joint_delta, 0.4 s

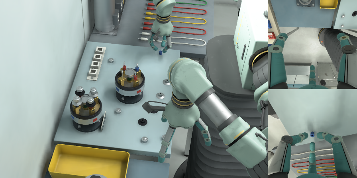R joints 97 68 -123 124 -126 79 -95, 361 -347 40, 0 0 -100, 64 -76 0, 29, tips 0 -22 146, 20 12 146, -19 11 146. L joints 126 78 -95 119 -128 148 -79, 329 411 329, 0 0 -100, 45 -89 0, 142, tips 0 82 147, 71 -41 147, -71 -41 147. Torso joints 385. Base. Camera 429 1178 1266, 2 -71 -70, -100 -5 2

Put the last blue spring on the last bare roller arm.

R475481480483488456531489t500507500i495496500m505497500 L499500500501501498501500 B500500500
